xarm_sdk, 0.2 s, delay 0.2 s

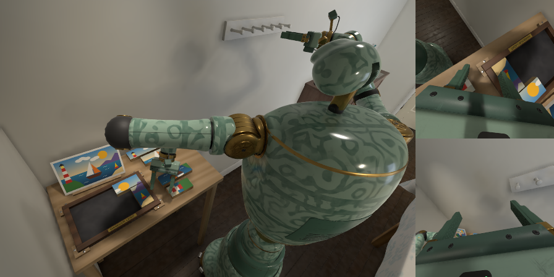R 441 -1 627, 54 84 -7, 82 -55 -16, 110. L 135 472 82, -54 17 -83, 23 97 5, 66. Camera -378 422 827, 73 -16 -66, -11 -99 11
right.set_servo_cartesian([441.0, -1.3, 626.5, -112.8, -80.0, -10.5])
right.set_gripper_position(850)
left.set_servo_cartesian([135.4, 472.1, 82.2, 176.4, -34.0, 168.9])
left.set_gripper_position(508)

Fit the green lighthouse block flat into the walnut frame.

right.set_servo_cartesian([440.8, -1.3, 626.6, -112.7, -80.0, -10.7])
left.set_servo_cartesian([165.1, 415.1, 73.6, 178.2, -34.6, 137.0])
